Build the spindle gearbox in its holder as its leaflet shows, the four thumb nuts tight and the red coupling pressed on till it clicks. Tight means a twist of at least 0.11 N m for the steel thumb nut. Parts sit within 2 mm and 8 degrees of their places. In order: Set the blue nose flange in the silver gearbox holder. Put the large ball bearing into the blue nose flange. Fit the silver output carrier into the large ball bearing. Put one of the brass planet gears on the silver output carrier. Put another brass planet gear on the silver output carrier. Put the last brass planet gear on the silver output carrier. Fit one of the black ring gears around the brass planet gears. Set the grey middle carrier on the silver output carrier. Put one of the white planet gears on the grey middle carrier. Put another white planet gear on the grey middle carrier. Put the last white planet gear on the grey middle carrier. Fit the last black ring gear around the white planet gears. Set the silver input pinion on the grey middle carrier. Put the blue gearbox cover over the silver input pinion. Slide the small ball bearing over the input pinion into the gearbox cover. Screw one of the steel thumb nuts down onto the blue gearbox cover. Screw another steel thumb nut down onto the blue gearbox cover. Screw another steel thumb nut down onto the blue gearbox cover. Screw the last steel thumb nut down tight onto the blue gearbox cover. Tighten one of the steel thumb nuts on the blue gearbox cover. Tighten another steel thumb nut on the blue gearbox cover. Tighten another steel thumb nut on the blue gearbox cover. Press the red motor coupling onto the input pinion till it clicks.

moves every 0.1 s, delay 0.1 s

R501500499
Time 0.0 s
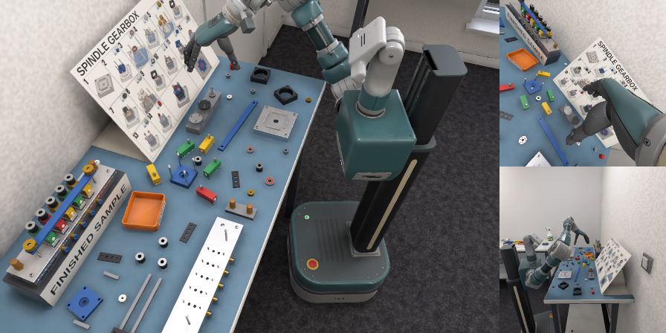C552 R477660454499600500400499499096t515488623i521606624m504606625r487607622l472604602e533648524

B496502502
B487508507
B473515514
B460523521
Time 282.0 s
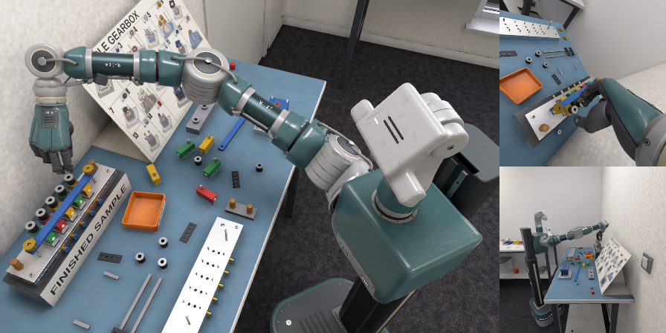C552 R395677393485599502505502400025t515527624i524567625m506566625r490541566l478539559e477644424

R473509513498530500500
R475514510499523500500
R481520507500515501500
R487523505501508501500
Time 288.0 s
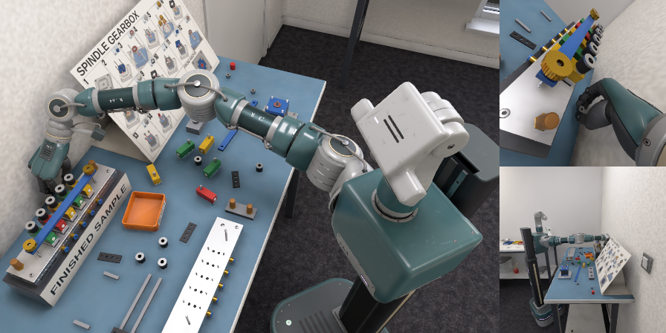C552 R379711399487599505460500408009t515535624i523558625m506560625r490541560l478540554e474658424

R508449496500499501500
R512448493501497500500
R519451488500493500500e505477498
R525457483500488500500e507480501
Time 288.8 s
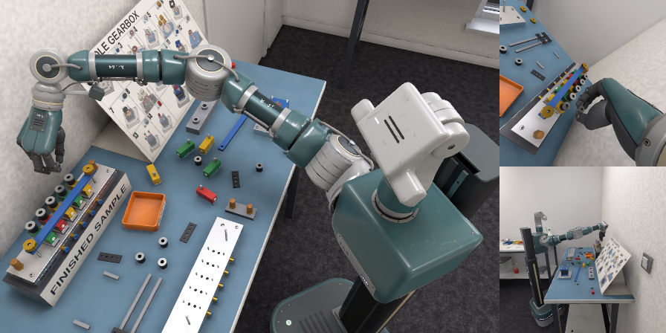C552 R392678390486599502484500401009t515535624i523558625m506560625r490541560l478540554e479644426

R537499468500471499500
R534501470500475499500
R528503473499479499500
R523503478499483500500
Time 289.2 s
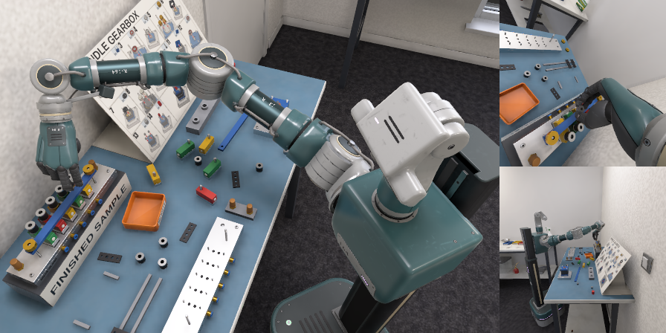C552 R406677378486599497524501403008t515536624i524557625m506560625r490542558l478541553e479644427

R517503484500489500500
R512501488500493500500t501503499m500498499
R507500493
R504500497500498499500i499498500r500500501l501499501
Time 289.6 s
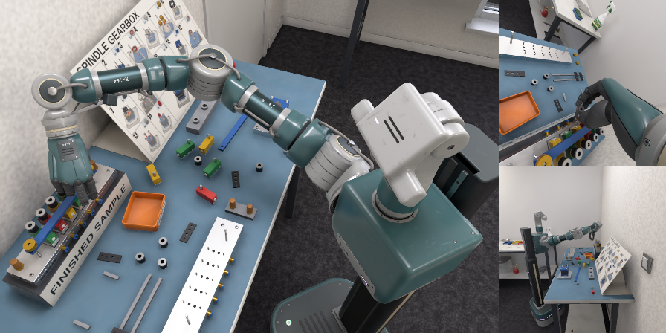C552 R413679371487599495541500409008t515536624i524557625m506560625r490542558l478541553e479645427

hold
hold
hold
hold
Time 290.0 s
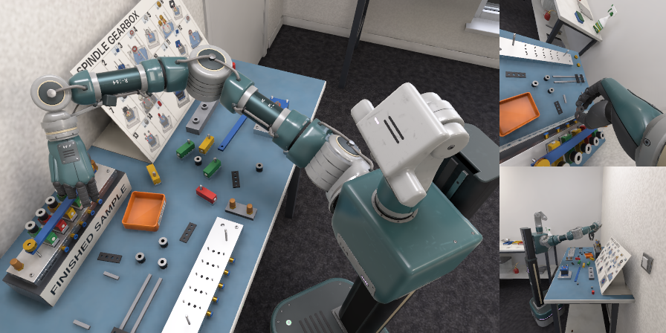C552 R414679370488599494542500409009t516535624i523558626m506560625r490542559l479540554e479645426

hold
hold
hold
R501500499
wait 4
B497497498
B491493496
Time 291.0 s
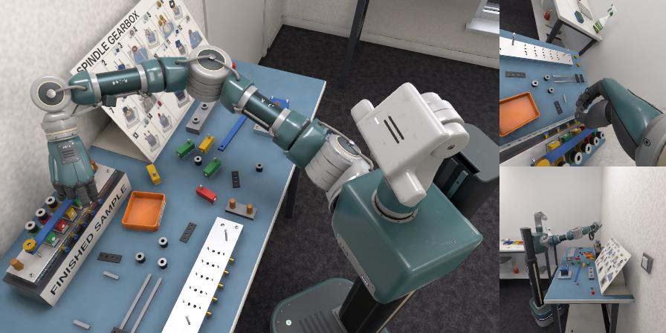C552 R413679370488599494542500409009t516535624i523558626m506560625r490542559l479540554e479645426

B483486493
R503498502499500501500 B475481491
B468475488
Rt499504499m500499500r500499500 B462470486
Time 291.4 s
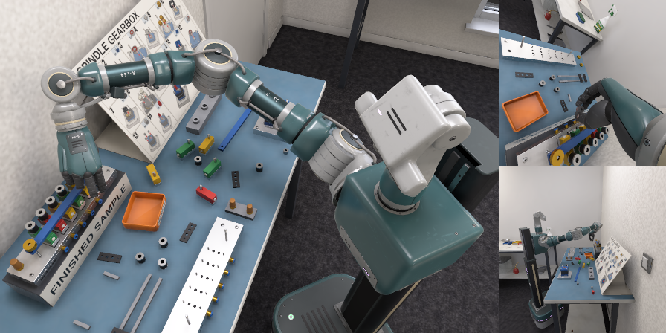C552 R417679379487599494541500409009t516535624i523558626m506560625r490542559l479540554e483645435

B456466484
B452462482
B447460480
B444457479
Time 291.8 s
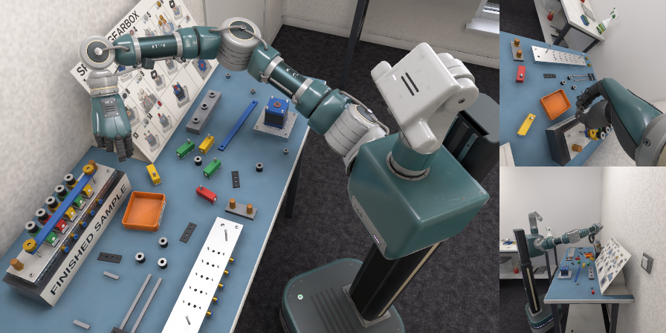C552 R428679404487599494537500407009t514535624i523558626m506560625r490541559l479540554e497645457

B441455478
R502499499 B440453477
B439453477
B440453477
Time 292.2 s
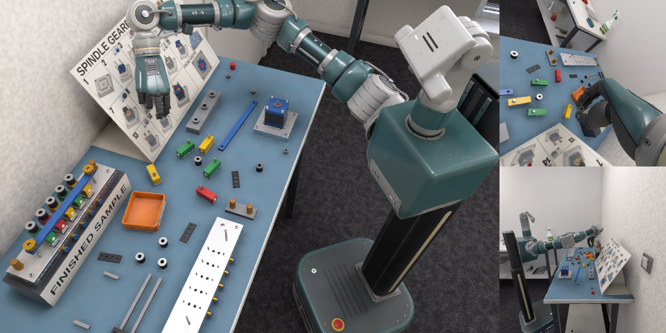C552 R446679439486599495531500405009t514535624i523558626m506560626r490541559l479540554e518645487

Rt502503499m500498499 B441455478
B443456478
B445458480
B450461481
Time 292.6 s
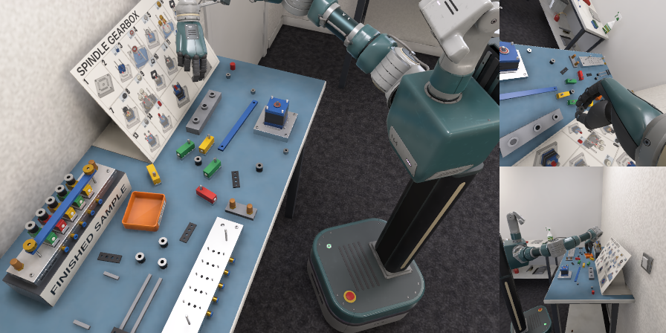C552 R466679473486599496525500403009t515535624i523558626m506560625r490541559l479540554e541645517

B455465483
B460469485
B466473487
B472478490
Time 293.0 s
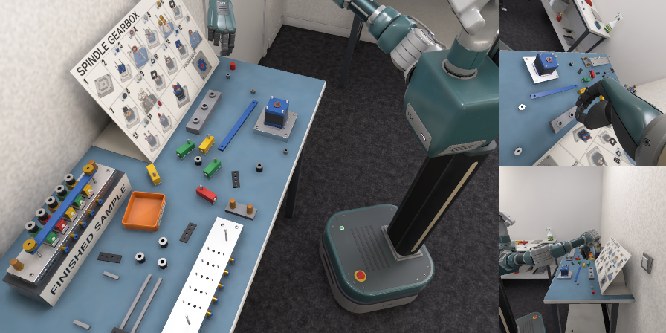C552 R484679500486599497520500402009t515535624i523558626m506560625r490541559l479540554e560645539

B480484492
B487489495
hold
hold
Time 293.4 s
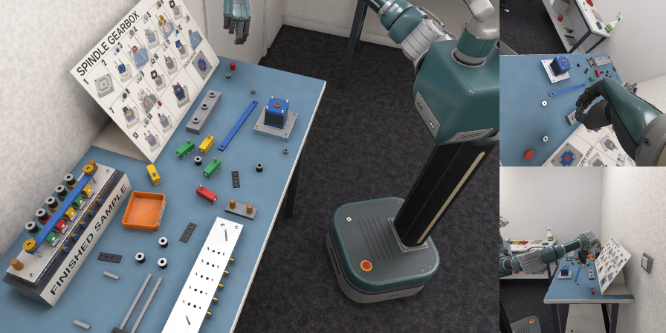C552 R493679512486599497518500402009t515535624i523558626m506560625r490541559l479540554e570645550

hold
hold
hold
hold
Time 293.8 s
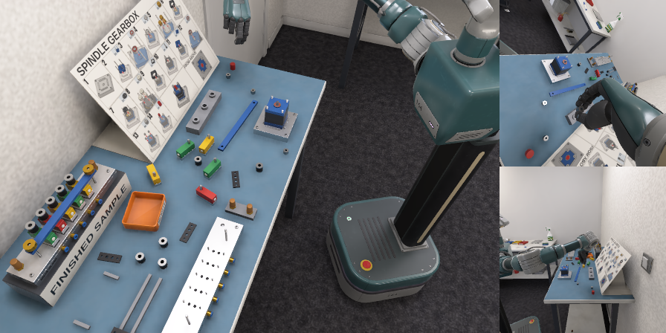C552 R492679512486599497518500402009t515535624i523558626m506560625r490541559l479540554e570645550

hold
Rt499503499
hold
hold
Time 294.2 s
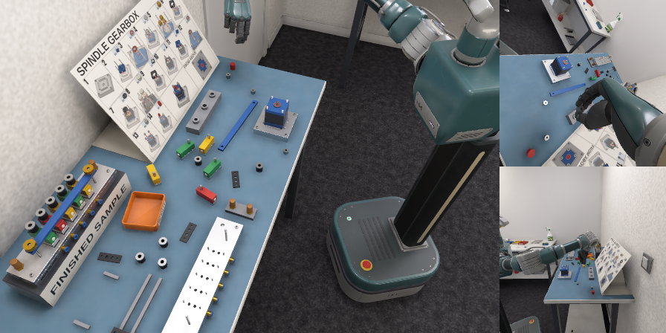C552 R493679512486599497518500402009t515535624i523558626m506560625r490541559l479540554e571645550

R504501493500495500500
R508503485500489500500
R511506476500483500500
R514508470501478500500
